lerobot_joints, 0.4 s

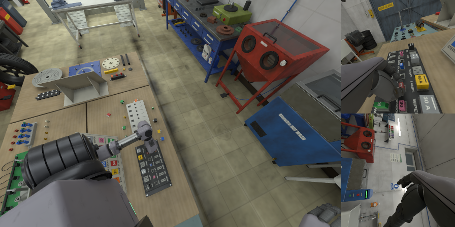R joints -11 52 135 154 46 -163, 509 -376 1269, 72 -62 -30, 67 53 52, 96, tips 15 -12 123, 26 105 124, 5 106 125, -16 106 122, -40 102 103. L joints -24 21 109 57 -95 -75, 170 271 902, -32 2 -95, -4 100 4, 1, tips 16 -35 124, 21 -57 126, 5 -45 63, -12 -43 56, -28 -41 51. Torso joints 667. Base. Camera 201 51 1763, 31 38 -87, 78 -63 0
{"right_j1.pos": -11.4, "right_j2.pos": 51.5, "right_j3.pos": 134.7, "right_j4.pos": 154.2, "right_j5.pos": 46.1, "right_j6.pos": -163.0, "right_grip.pos": 100, "right_thumb_x.pos": 15.0, "right_thumb_y.pos": -12.1, "right_thumb_z.pos": 123.1, "right_index_x.pos": 25.9, "right_index_y.pos": 105.4, "right_index_z.pos": 124.4, "right_middle_x.pos": 5.0, "right_middle_y.pos": 106.4, "right_middle_z.pos": 125.3, "right_ring_x.pos": -16.1, "right_ring_y.pos": 106.2, "right_ring_z.pos": 121.7, "right_little_x.pos": -39.7, "right_little_y.pos": 102.0, "right_little_z.pos": 103.2, "left_j1.pos": -24.0, "left_j2.pos": 21.4, "left_j3.pos": 109.1, "left_j4.pos": 57.2, "left_j5.pos": -94.5, "left_j6.pos": -74.7, "left_grip.pos": 1, "left_thumb_x.pos": 15.7, "left_thumb_y.pos": -34.7, "left_thumb_z.pos": 124.2, "left_index_x.pos": 21.3, "left_index_y.pos": -57.3, "left_index_z.pos": 125.8, "left_middle_x.pos": 5.0, "left_middle_y.pos": -44.8, "left_middle_z.pos": 62.6, "left_ring_x.pos": -11.8, "left_ring_y.pos": -43.3, "left_ring_z.pos": 55.8, "left_little_x.pos": -27.8, "left_little_y.pos": -40.6, "left_little_z.pos": 50.8, "t1.pos": 667.5, "forward.pos": 0.0, "left.pos": 0.0, "turn_left.pos": 0.0}

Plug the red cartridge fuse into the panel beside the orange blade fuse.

{"right_j1.pos": -11.4, "right_j2.pos": 51.7, "right_j3.pos": 134.7, "right_j4.pos": 154.2, "right_j5.pos": 46.2, "right_j6.pos": -162.9, "right_grip.pos": 100, "right_thumb_x.pos": 15.0, "right_thumb_y.pos": -12.0, "right_thumb_z.pos": 123.1, "right_index_x.pos": 25.9, "right_index_y.pos": 105.4, "right_index_z.pos": 124.4, "right_middle_x.pos": 5.0, "right_middle_y.pos": 106.3, "right_middle_z.pos": 125.3, "right_ring_x.pos": -16.1, "right_ring_y.pos": 106.2, "right_ring_z.pos": 121.8, "right_little_x.pos": -39.7, "right_little_y.pos": 102.0, "right_little_z.pos": 103.2, "left_j1.pos": -24.3, "left_j2.pos": 21.4, "left_j3.pos": 108.1, "left_j4.pos": 57.2, "left_j5.pos": -93.2, "left_j6.pos": -75.0, "left_grip.pos": 0, "left_thumb_x.pos": 20.7, "left_thumb_y.pos": -64.7, "left_thumb_z.pos": 110.2, "left_index_x.pos": 19.3, "left_index_y.pos": -27.3, "left_index_z.pos": 108.8, "left_middle_x.pos": 5.0, "left_middle_y.pos": -44.5, "left_middle_z.pos": 63.1, "left_ring_x.pos": -11.7, "left_ring_y.pos": -43.4, "left_ring_z.pos": 55.8, "left_little_x.pos": -27.7, "left_little_y.pos": -40.7, "left_little_z.pos": 50.8, "t1.pos": 667.2, "forward.pos": 0.1, "left.pos": 0.1, "turn_left.pos": 0.0}
